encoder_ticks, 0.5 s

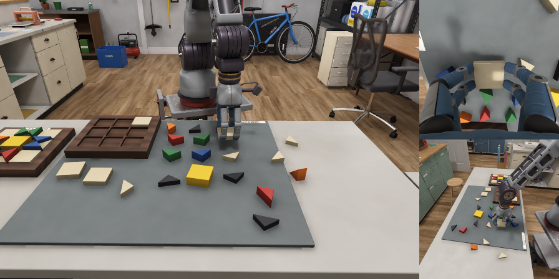R joints 1 16 126 0 37 9, 724 -4 56, 0 0 -100, 99 -17 0, 51, tips 18 -33 147, 18 34 147, -18 33 147, -18 -34 147. Torso joints 345. Camera 1404 -242 443, -83 22 -50, 26 97 0
2057,2234,3481,2053,2475,2147,51,18,-33,147,18,34,147,-18,33,147,-18,-34,147,345

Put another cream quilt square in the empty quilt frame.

2253,2225,3461,2067,2524,1969,36,18,-24,145,18,20,144,-18,20,144,-18,-20,144,345
